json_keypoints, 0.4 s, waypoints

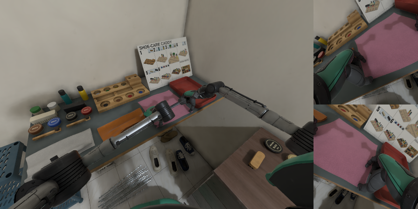R 550 -299 14, -3 10 -99, 94 35 0, 39, tips 15 9 124, 15 82 125, 7 43 73, -10 40 65, -21 39 59. L 479 -105 15, 4 -10 -99, -94 -35 0, 32, tips 15 -16 125, 15 -84 125, 7 -43 74, -10 -40 66, -21 -39 60. Base. Head -12 42. Camera 97 -17 515, 70 -16 -69, -21 -98 1
{"right": {"points": [554.0, -311.4, 133.8, 522.4, -309.5, 14.3, 577.6, -288.8, 14.6], "thumb": [14.9, 8.6, 124.0], "index": [15.1, 81.6, 125.1], "middle": [6.6, 43.4, 73.3], "ring": [-9.9, 40.0, 65.5], "little": [-21.2, 38.8, 58.9]}, "left": {"points": [474.6, -92.7, 134.0, 454.5, -114.0, 14.7, 503.3, -95.8, 14.6], "thumb": [14.9, -16.3, 124.6], "index": [14.6, -83.6, 125.0], "middle": [6.6, -43.3, 73.9], "ring": [-10.0, -40.0, 65.9], "little": [-20.9, -38.7, 59.7]}, "base": [0.0, 0.0, 0.000], "head": [-0.212, 0.732]}

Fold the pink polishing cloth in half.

{"right": {"points": [553.9, -311.5, 130.5, 531.4, -306.2, 11.3, 567.2, -292.8, 11.2], "thumb": [15.2, 23.2, 123.2], "index": [15.8, 67.5, 124.5], "middle": [6.6, 43.5, 68.6], "ring": [-9.9, 40.0, 61.0], "little": [-20.1, 39.8, 54.9]}, "left": {"points": [475.8, -93.1, 131.7, 462.8, -111.5, 12.5, 496.6, -98.8, 12.3], "thumb": [14.9, -21.1, 124.7], "index": [14.7, -81.8, 125.1], "middle": [6.6, -42.9, 73.1], "ring": [-10.1, -40.8, 65.9], "little": [-21.4, -38.4, 59.8]}, "base": [0.0, -0.1, 0.000], "head": [-0.213, 0.732]}
